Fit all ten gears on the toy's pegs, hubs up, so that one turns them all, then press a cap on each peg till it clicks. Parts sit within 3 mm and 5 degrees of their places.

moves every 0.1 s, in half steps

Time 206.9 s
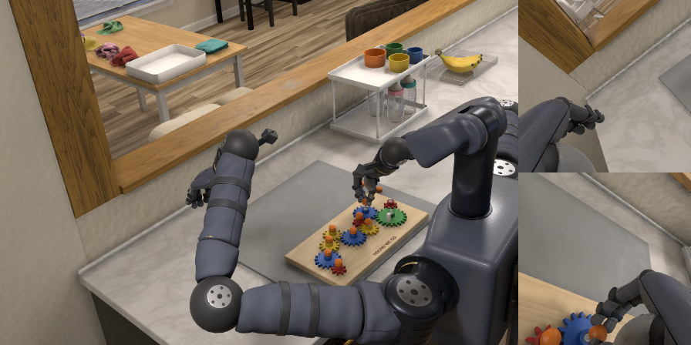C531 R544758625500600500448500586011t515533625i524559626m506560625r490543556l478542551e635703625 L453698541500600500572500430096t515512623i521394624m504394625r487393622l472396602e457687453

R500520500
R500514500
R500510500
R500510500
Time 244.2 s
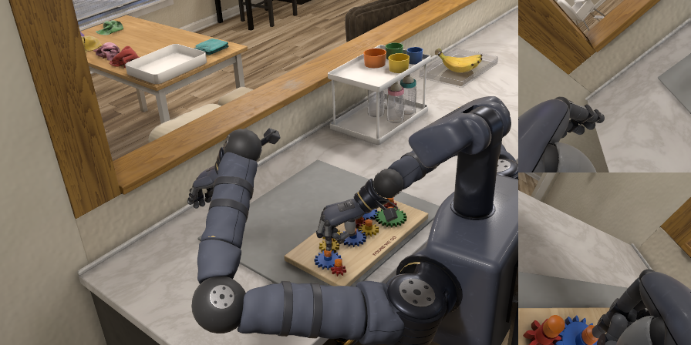C531 R514759577470595497405470487000t521544580i517548625m506543575r490540567l478539560e615712630 L454698540499600501572501430096t515512623i521394624m504394625r487393622l472396602e457686452

Ri500501500
hold
R499544506
R499532506i500501500
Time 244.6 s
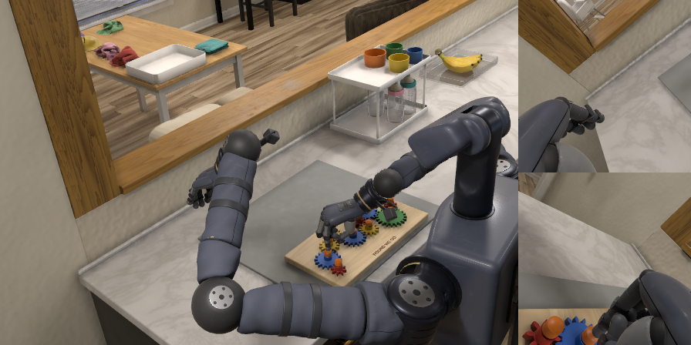C531 R514759577471596497405470487000t521544580i517548624m506543575r490540567l478539560e615712630 L454698540500600501572501430096t515512623i521394624m504394625r487393622l472396602e457686452

R499516506i500499500
R499502504i500499500
R500488500499498494500i500498500
R510478483500488498500i500501500
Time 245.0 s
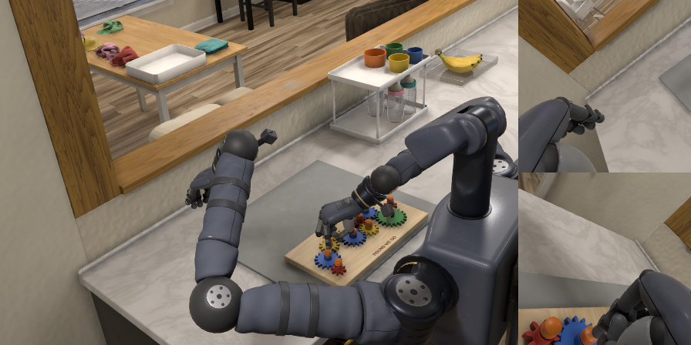C531 R514757577475597496404474486000t521544580i517547624m506543575r490540567l478539560e614711630 L453698541500600500572500430096t515512623i521394624m504394625r487393622l472396602e457687452

R521478461500478500500i500501500
R528492452502474500500
R524502454500474500500i500499500
R512512472500484500500i500498500
